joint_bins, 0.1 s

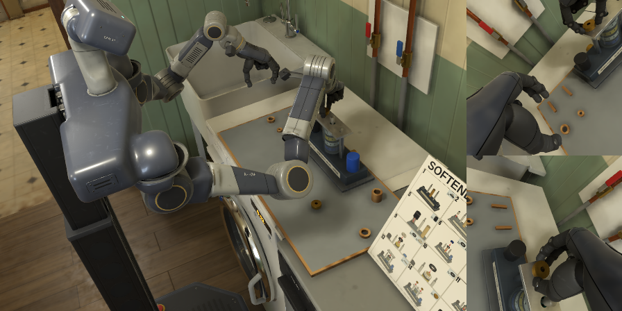R joints 0 69 -41 61 47 -80 -7, 614 51 1027, 0 -1 -100, 67 74 -1, 22, tips 14 29 124, 24 66 126, 6 67 126, -10 40 63, -21 39 57. L joints 53 63 -48 105 56 -98 13, 505 252 1066, 0 0 -100, -97 26 0, 60, tips 15 -9 124, 24 -84 125, 7 -85 126, -10 -40 66, -21 -40 59. Torso joints 588. Base. Camera 44 -940 1839, 20 74 -64, 92 -37 -15

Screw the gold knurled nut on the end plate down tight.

120 128 124 131 102 116 177 19 128 128 128 128 128 128 128 127 128 128 128 126 128 129 127 128 128 128 128 128 128 128 160 128 128 128 128 128 128 128 128 128 128 128 128 128 128 128 128 128 128 128
